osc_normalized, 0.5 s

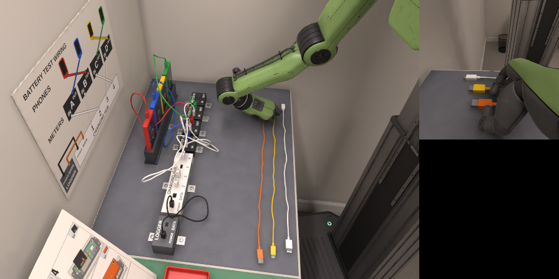R 255 -332 5, -26 -48 -84, -88 48 0, 12, tips 18 28 107, 18 66 108, 6 43 74, -10 41 66. Base. Camera 557 542 824, -8 -68 -73, -99 12 0

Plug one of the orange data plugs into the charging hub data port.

[0.001, 0.000, -0.066, 0.002, 0.001, -0.003, 0.75, 0.000, 0.000, 0.000, 0.000, 0.000, 0.000, 0.000, 0.000, 0.000, 0.000, 0.000, 0.000, 0.000, 0.000, 0.000]
